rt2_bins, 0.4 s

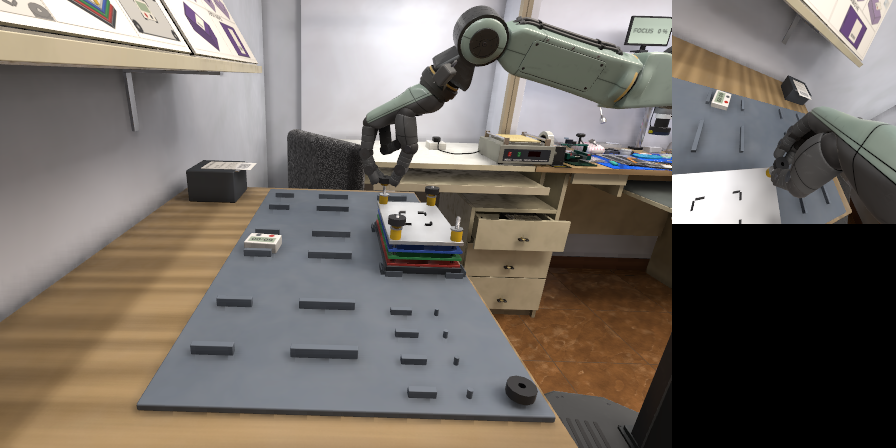R 586 20 117, 2 0 -100, 91 -42 2, 16, tips 20 37 148, 30 71 150, 8 73 150, -14 51 67. Base. Camera 570 716 281, 14 -92 -36, -99 -16 3

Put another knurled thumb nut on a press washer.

0 127 127 124 128 128 128 253 128 128 128 128 128 128 128 128 128 128 128 128 128 128 128
